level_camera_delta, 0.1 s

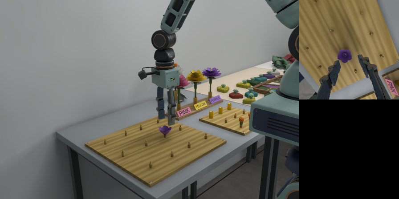R 47 398 980, 1 100 0, -48 0 88, 57. Base. Camera 475, -1 32 95, 100 4 0

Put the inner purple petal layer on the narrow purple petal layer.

R495507486500501500501 B500500500
